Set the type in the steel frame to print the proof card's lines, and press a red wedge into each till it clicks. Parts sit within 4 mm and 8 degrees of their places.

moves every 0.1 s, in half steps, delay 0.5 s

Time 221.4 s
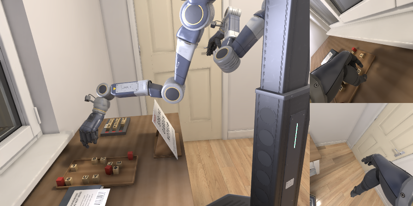C520 R580555577500600500454500589096t515488623i521606624m504606625r487607622l472604602e573549498 L415620461494600501552502586013t515473624i515433625m506457574r490459565l479461560e510569469

L487522449502478502500
L498518476500488500500
L501506492
hold
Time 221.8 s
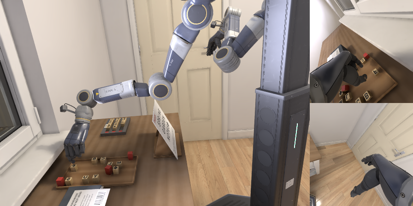C520 R580555577500600500454500589096t515488623i521606624m504606625r487607622l472604602e573549498 L406620433493600501517501599013t515473624i515433625m506457574r490459565l479461560e491559465

hold
hold
L504500498
L505502493
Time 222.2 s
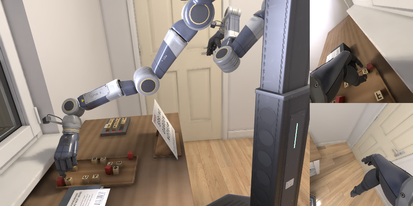C520 R580555576500600500454500589096t515488623i521606624m504606625r487607622l472604602e573549498 L403624423492600501503500600013t515473624i515433625m506457574r490459565l479461560e485554461

L507504491
L508506495
L506508497
L504508500
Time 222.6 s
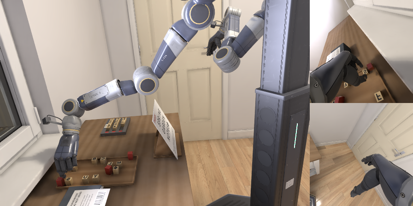C520 R580555577500600500454500589096t515488623i521606624m504606625r487607622l472604602e573549498 L403624423492600500503500600013t515473624i515433625m506457574r490459565l479461560e485554461

L502508500500500502500
L502508500
L502508500
L502508500
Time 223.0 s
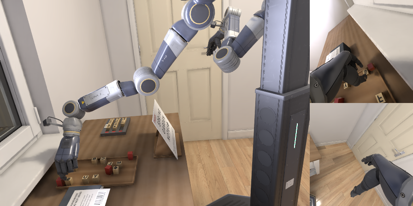C520 R580555577500600500454500589096t515488623i521606624m504606625r487607622l472604602e573549498 L404626422492600500503500600013t515473624i515433625m506457574r490459565l479461560e485554460

L504510500
L504510498
L502508498
L502504500
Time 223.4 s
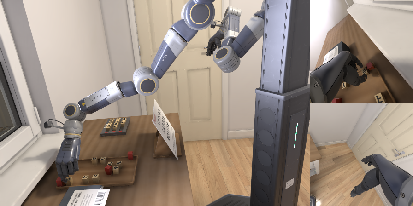C520 R580555577500600500454500589096t515488623i521606624m504606625r487607622l472604602e573549498 L404628422491600500503500600013t515473624i515433625m506457574r490459565l479461560e485554459

L504500500
hold
hold
hold
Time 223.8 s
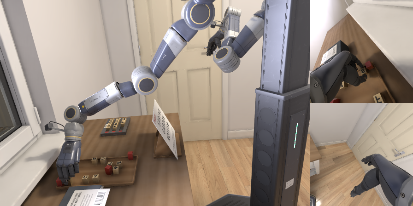C520 R580555577500600500454500589096t515488623i521606624m504606625r487607622l472604602e573549498 L404631422491600500503500600013t515473624i515433625m506457574r490459565l479461560e484553459

hold
hold
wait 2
Lt500496500i500504500
hold
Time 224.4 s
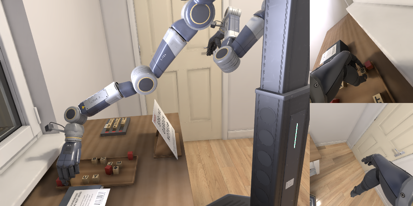C520 R580555577500600500454500589096t515488623i521606624m504606625r487607622l472604602e573549498 L404631422491600500503500600013t515473624i515433625m506457574r490459565l479461560e483553458

Li500504500
Lt500497500i500504500
Li500504500
Lt501500500i500502500
Lt501496499i501505498m500499499r500500499l500500499
Lt501491498i502509497m500500497r500500497l501500497
L504492500t501489497i502510497m500500497
L504472500t500488497i501510497m500500497r500500497l501499497
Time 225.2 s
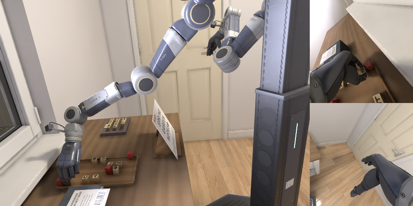C520 R580555577500600500454500589096t515488623i521606624m504606625r487607622l472604602e573549498 L404631422491600500503500600008t515470624i515437626m506457574r490459565l479461560e483553458

L513454505500492500500m500500497r500500497l501500497
L542448520500466500500m500500497l500500498
L571460534500444500500m500500497r500500497l500500498
L588490540500434500500
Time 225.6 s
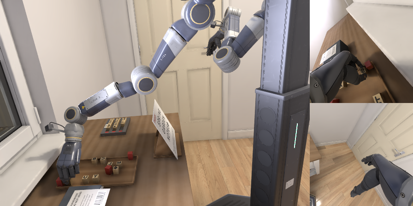C520 R580555577500600500454500589096t515488623i521606624m504606625r487607622l472604602e573549498 L404631422491600500503500600007t515469624i516439625m506457572r490459563l479461558e483553458

L582520537500440500500t502489497m500500497r500499497l500499498
L548538522500464498500
L518542504500486498500m500500497l500499498
L502530498r499499499
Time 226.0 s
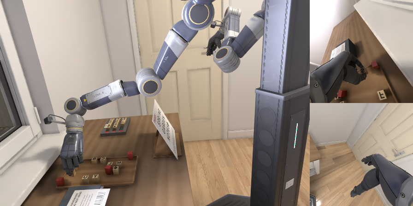C520 R580555576500600500454500589096t515488623i521606624m504606625r487607622l472604602e573549498 L410622425491600499486500599006t514469624i515439625m507456568r490460560l479461555e487556462

L502516498
L502506500m500499499r499499499l500499499
L504502500
L502500500
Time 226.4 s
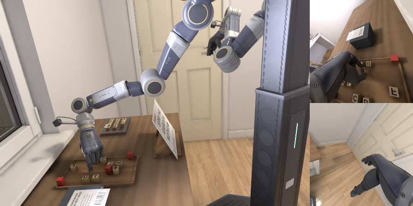C520 R580555577500600500454500589096t515488623i521606624m504606625r487607622l472604602e573549498 L423627431492600496454500589006t515469624i515439625m507456565r491459557l479460552e491558467

hold
hold
Lt501491497i502509497r500499500
Lt500496499i500504499
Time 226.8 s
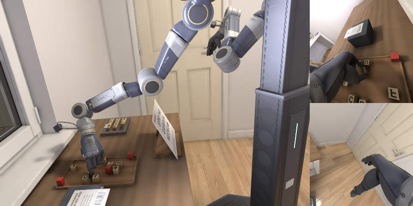C520 R580555577500600500454500589096t515488623i521606624m504606625r487607622l472604602e573549498 L423631431492600495453500588006t515468624i515439625m507456563r490458556l478459551e489557466

Lt500501500i500499500r500501500
Lt500502500i500498500r500501500
Lt500503500i500497500
hold
hold
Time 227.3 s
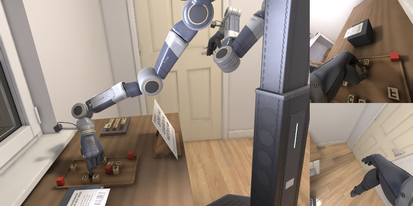C520 R580555577500600500454500589096t515488623i521606624m504606625r487607622l472604602e573549498 L422631431492600496453500588006t515468624i516439625m507455563r490457556l478458551e488557465

L504488500500504500500t500501500i500499500m500500502r500500503l500502504
L504476500500512500500m500501507r500501503l500501503
L504478500498534498500t500501500i500499500m500501505r500501507l501502506
L502488500496562496500l501501504
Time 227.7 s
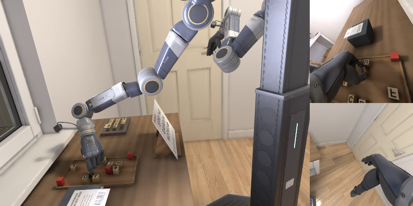C520 R580555577500600500454500589096t515488623i521606624m504606625r487607622l472604602e573549498 L423631431492600496453500588010t515471624i515436625m507455563r490458556l478458551e488557465

L502494500495578494500m500501504l500500503
L502494500495580494500r500500502l500500502
L502494500496580496500r500500502
L502496498496582496500m499500502
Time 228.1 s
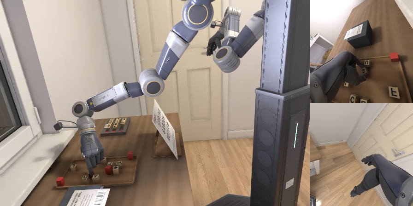C520 R580555577500600500454500589096t515488623i521606624m504606625r487607622l472604602e573549498 L423628431492600496460501592012t515472624i515434625m507456568r490459559l478460554e494561467

L504496498498582496500r500500501l501500501
L504496498498580496500m500499502
L502496500498580496500
L504496498498578496500m500499501
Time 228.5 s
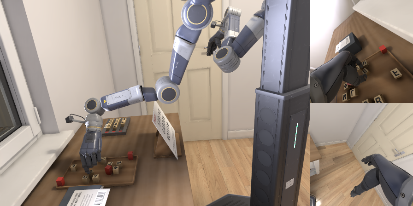C520 R580555577500600500454500589096t515488623i521606624m504606625r487607622l472604602e573549498 L423627431494600497516504599012t515473624i515434625m507457572r490459564l478461558e511570464

L504496496498576498500
L504496498498576498500
L504496498500576498500
L504496498500576496500e478496476
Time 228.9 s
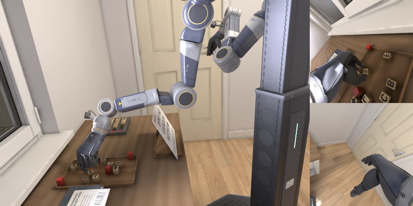C520 R580555577500600500454500589096t515488623i521606624m504606625r487607622l472604602e573549498 L423627431496600498564505577012t515473624i516433625m506457573r490459565l479461559e521573461

L504498496500578496500
L506498495500580498500
L504498498500582498500
L504500498500582498500
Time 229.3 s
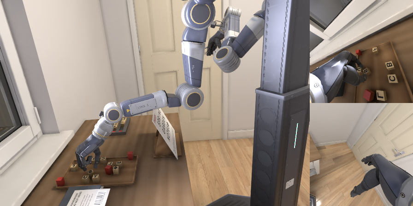C520 R580555577500600500454500589096t515488623i521606624m504606625r487607622l472604602e573549498 L423626431497600498598503522012t515473624i515433625m506457574r490459566l479461559e524574458

L506500497502582498500
L506500497502582498500
L504498498500568498500
L504498498500538498500
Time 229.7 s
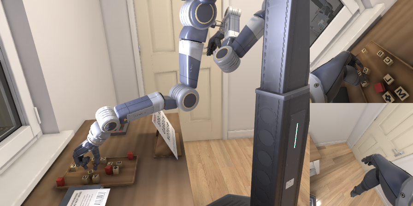C520 R580555577500600500454500589096t515488623i521606624m504606625r487607622l472604602e573549498 L424626430498600499596501471012t515473624i515433625m506457574r490459566l479461559e518572453

L504498500
hold
hold
L500498500
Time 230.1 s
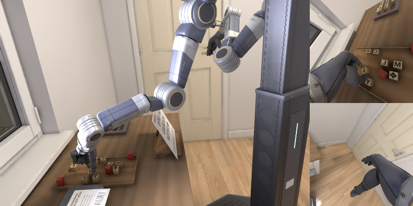C520 R580555577500600500454500589096t515488623i521606624m504606625r487607622l472604602e573549498 L424626430499600500561500421012t515473624i515433625m506457574r490459566l479461559e504566443

L496502502500502500500
L494502505500504500500
L492502505500504500500
L494502505500504500500
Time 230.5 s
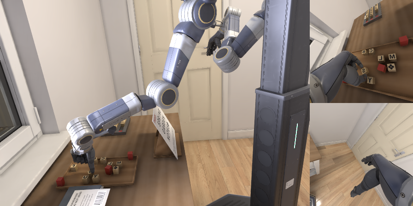C520 R580555577500600500454500589096t515488623i521606624m504606625r487607622l472604602e573549498 L424626430500600500547500412012t515473624i515433625m506457574r490459566l479461559e499563440

L496504504
L500506500
L502508500
L504510498
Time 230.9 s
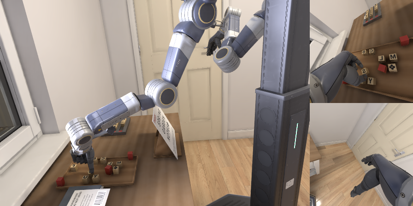C520 R580555576500600500454500589096t515488623i521606624m504606625r487607622l472604602e573549498 L423627431500600500546500411012t515473624i515433625m506457574r490459566l479461559e498562440

L504510500
L502510500
L502506500
hold
